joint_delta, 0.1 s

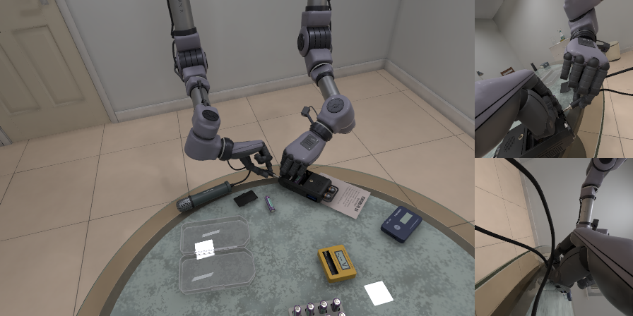R joints 5 1 85 64 -85 -132, 438 -78 22, 47 48 -74, -48 84 24, 1, tips 13 34 124, 21 55 126, 5 44 64, -12 42 57, -27 38 52. L joints 10 -8 62 -125 59 102, 477 -41 39, 1 -40 -92, -53 77 -34, 0, tips 21 -44 80, 20 -47 125, 5 -43 75, -11 -40 66, -27 -38 60. Torso joints 505. Base. Camera 1055 -247 676, -73 10 -68, 22 97 -9

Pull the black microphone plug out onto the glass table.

R481511522511498502499t503517494i499484493m500500499r500500500l500500500 L498500498498498498500t500499500i500502499m500500500r500500500l500500501 B500500500
